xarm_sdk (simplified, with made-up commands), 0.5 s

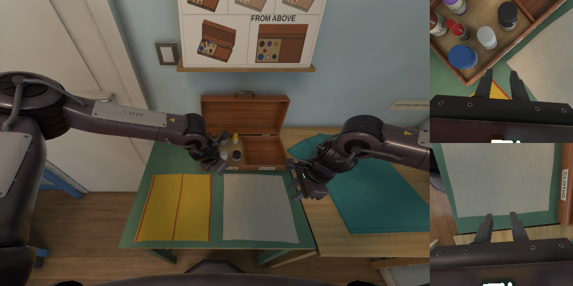R 375 -270 912, 0 14 -99, 100 -5 0, 30. L 497 -13 889, 31 -23 -92, -72 -69 -7, 30. Base. Head 0 48. Camera 134 -1 1434, 67 0 -75, 0 -100 0
right.set_servo_cartesian([374.7, -270.1, 911.5, -179.8, -8.1, 87.3])
right.set_gripper_position(229)
left.set_servo_cartesian([496.8, -13.3, 888.9, -175.6, -22.5, -47.8])
left.set_gripper_position(230)
base.move(0.0, 0.0, 0.0)
head.move(0.0, 48.0)

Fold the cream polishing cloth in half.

right.set_servo_cartesian([374.6, -270.1, 884.2, -179.9, -8.1, 87.2])
left.set_servo_cartesian([448.1, -36.0, 879.0, -176.0, -15.9, -67.6])
base.move(-0.1, -0.1, 0.0)
